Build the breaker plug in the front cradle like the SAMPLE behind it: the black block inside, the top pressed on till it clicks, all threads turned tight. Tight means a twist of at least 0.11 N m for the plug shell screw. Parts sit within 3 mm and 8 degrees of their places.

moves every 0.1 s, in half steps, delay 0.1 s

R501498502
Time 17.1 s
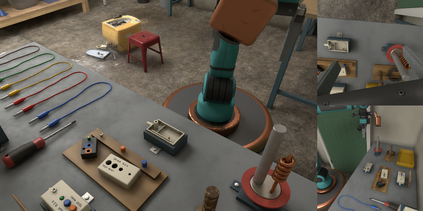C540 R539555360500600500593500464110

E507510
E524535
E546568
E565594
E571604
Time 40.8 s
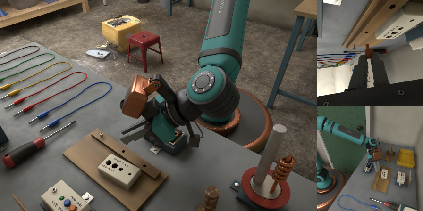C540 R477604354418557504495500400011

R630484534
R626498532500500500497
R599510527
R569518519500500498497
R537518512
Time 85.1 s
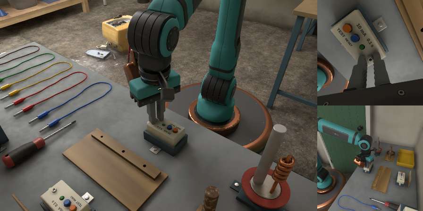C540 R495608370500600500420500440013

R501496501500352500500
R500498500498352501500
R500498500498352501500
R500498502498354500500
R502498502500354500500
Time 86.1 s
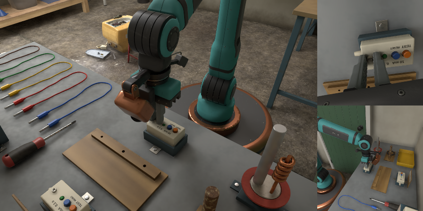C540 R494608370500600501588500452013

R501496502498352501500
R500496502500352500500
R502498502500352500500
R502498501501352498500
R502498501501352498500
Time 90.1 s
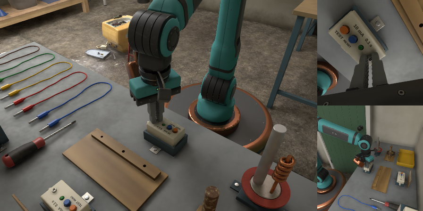C540 R494608370500600500407500464008

R502498502500560498500
hold
hold
R502498502500504500500
hold
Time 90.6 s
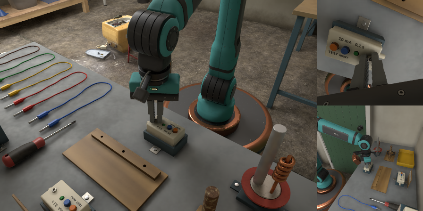C540 R494608370500600500400500509008

hold
hold
R502498502500500500510
R502498502500500500505
hold
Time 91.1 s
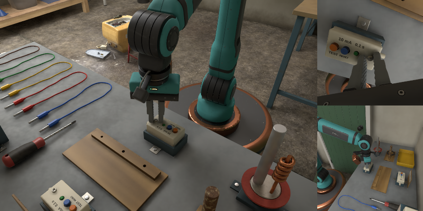C540 R494608370500600500400500510018

hold
R500494502
R500482502
R502464502
R507436509
R512414519
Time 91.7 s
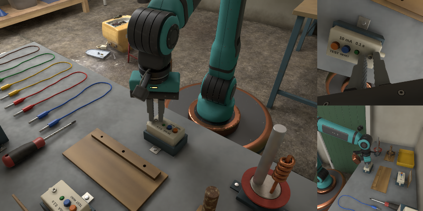C540 R494606370500600500400500510013

R522406538
R529410549500500500527
R531430551
R526448542
R517470527
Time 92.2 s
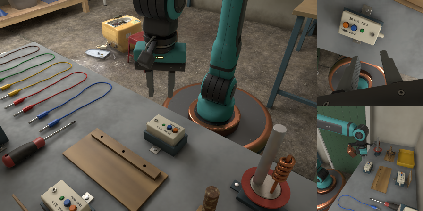C540 R498590377500600500400500510040

hold
hold
hold
hold
hold
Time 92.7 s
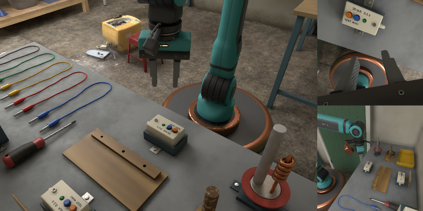C540 R500587380500600500400500510040

hold
hold
hold
hold
hold
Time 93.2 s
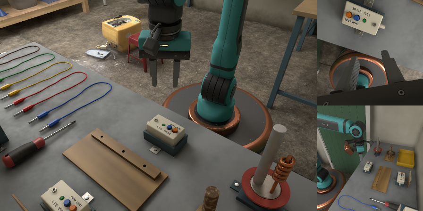C540 R500587380500600500400500510040

done
